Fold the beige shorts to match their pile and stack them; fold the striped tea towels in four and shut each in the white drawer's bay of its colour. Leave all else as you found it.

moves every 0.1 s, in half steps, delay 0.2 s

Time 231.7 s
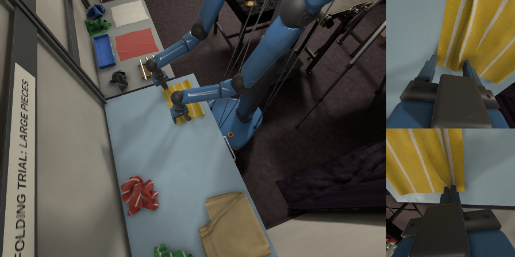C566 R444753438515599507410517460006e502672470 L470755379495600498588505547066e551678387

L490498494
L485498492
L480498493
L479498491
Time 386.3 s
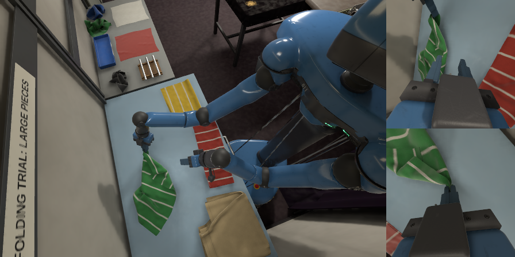C566 R424742325488593465405500533003e506711360 L482719304435574514574558534043e579730285

hold
hold
hold
R502500504
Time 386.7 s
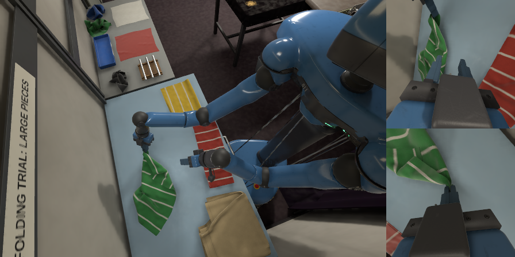C566 R424742325488593465405500533003e506711360 L482719304435574514574558534043e579730285

R504500507
R505500513
R506500519500502500500
R507500526
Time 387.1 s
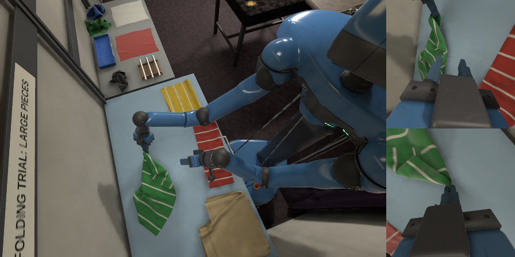C566 R425742326488593465405500533003e506712360 L482719304435574514574558534043e579730285

R507502530502502499500
R509502534502502499500
R510502535502504499500
R511502537
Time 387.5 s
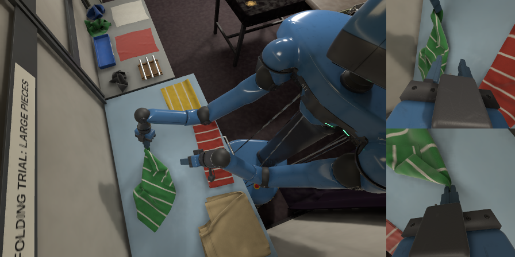C566 R426743331488593466406500534003e508713363 L482719304435574514574558534043e579730285

R514504538502502499500
R512504539502502499500
R511504537502504499500
R512504539502504499500
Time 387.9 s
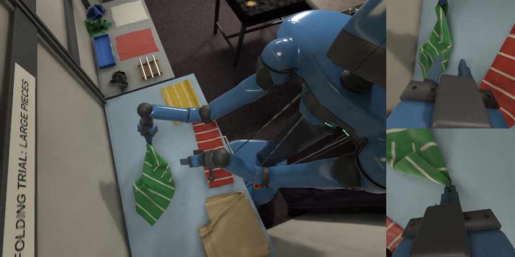C566 R428743340488594467407500536003e510716367 L482719304435574514574558534043e579730285

R512504539502504499500
R511504537503504501500
R511506537504504498500
R511506537504504498500
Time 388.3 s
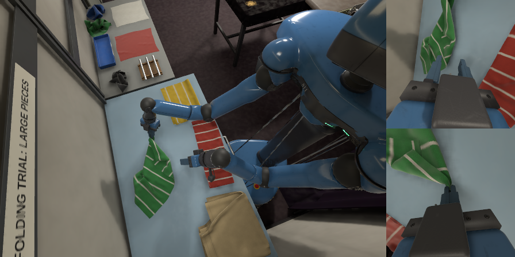C566 R431744348487594469408500539003e512718370 L482719304435574514574558534043e579730285

R512506539504504498500
R512506539502504499500
R511506537502504499500
R513508536504504498500
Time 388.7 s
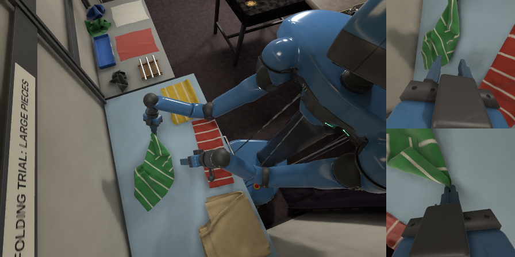C566 R433746358487595472409500542003e515721374 L482719304435574514574558534043e579730285

R512508535504504498500
R509508534504504498500
R510508531504504498500
R510506527502504499500
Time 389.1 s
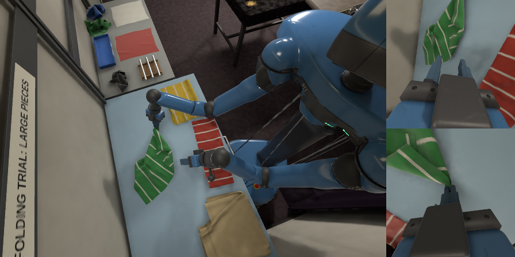C566 R435748365487596473410500544003e517722376 L482719304435574514574558534043e579730285

R507504521
R503502514
R502502508502502499500
hold
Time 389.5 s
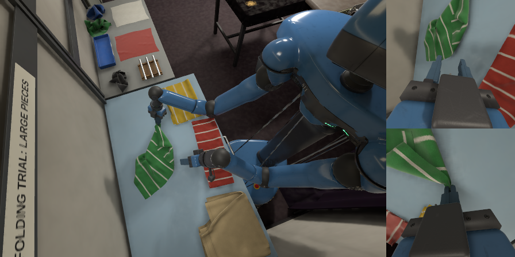C566 R437749371487596475411500546003e518723378 L482719304435574514574558534043e579730285

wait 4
R501498502
hold
hold
hold
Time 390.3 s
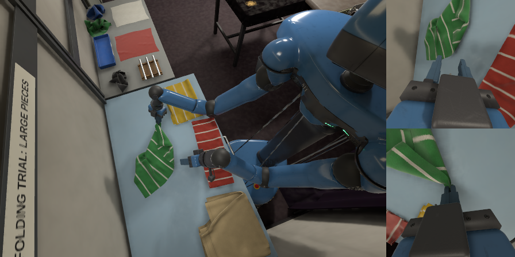C566 R437749372487596476412500547003e518723379 L482719304435574514574558534043e579730285

R501500502500500500513
hold
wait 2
R500498500500500500514
hold
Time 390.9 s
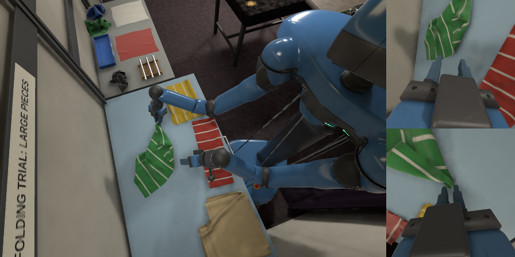C566 R437749372487596476412500547016e518723379 L482719304435574514574558534043e579730285

hold
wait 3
R500496500498500501500 L500500496
R501492502496500502503 L498500492502498499500
R502486504494500506500 L498500488504496498500
